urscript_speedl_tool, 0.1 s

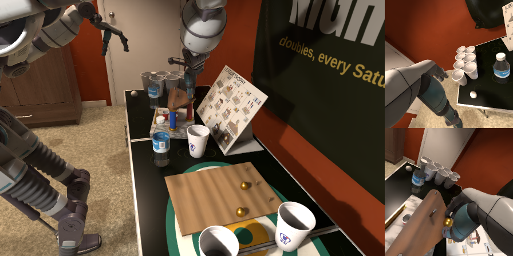R 10 446 1059, 0 100 2, 6 -2 100, 33, tips 21 31 153, 34 84 154, 9 85 154. L -417 339 1364, 1 100 3, -69 3 -72, 119, tips 21 14 152, 30 -130 154, 6 -130 154. Base. Camera 624, 2 52 86, 100 -5 0

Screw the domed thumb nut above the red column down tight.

speedl(in_tool([-0.002, -0.024, -0.014, 0.08, 0.03, -0.27]), a=5) # right
rq_move(184) # right
set_thumb([0.000, 0.000, 0.000]) # right
set_index([0.000, 0.000, 0.000]) # right
set_middle([0.000, 0.000, 0.000]) # right
speedl(in_tool([0.000, 0.000, 0.000, 0.00, 0.00, 0.00]), a=5) # left
rq_move(0) # left
set_thumb([0.000, 0.000, 0.000]) # left
set_index([0.000, 0.000, 0.000]) # left
set_middle([0.000, 0.000, 0.000]) # left
set_base([0.000, 0.000, 0.00])
